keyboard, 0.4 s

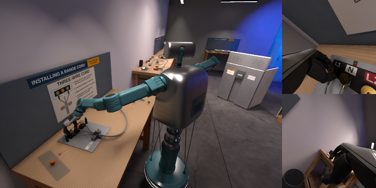R 439 591 1548, -45 76 47, -39 -64 66, 18, tips 17 23 106, 17 70 108, 6 44 75. L -461 674 726, 0 100 0, 73 0 69, 18, tips 15 -29 125, 25 -63 126, 6 -62 126. Base. Camera 723, 2 45 90, 100 -4 0

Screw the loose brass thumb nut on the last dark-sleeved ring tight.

L> x18 thumb 3 -28 -12 index -3 15 -6 middle -1 11 -6
